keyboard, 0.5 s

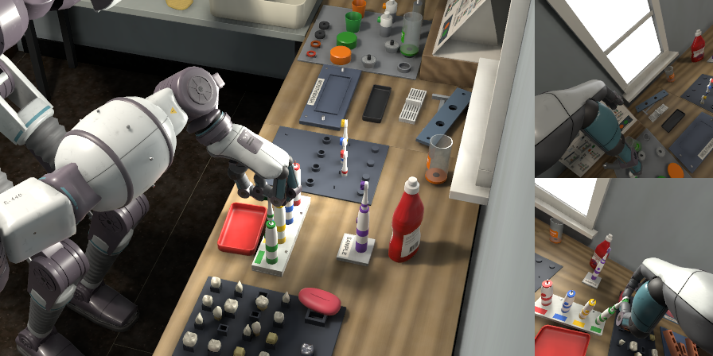R -17 1100 1112, 7 100 -3, 91 -8 -40, 0, tips 24 42 133, 27 70 135, 8 56 79. L 239 951 1745, 0 100 0, -83 0 55, 119, tips 21 13 152, 30 -130 154, 6 -130 154. Camera 1269, -1 68 73, 100 2 0

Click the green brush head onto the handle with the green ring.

R> f4
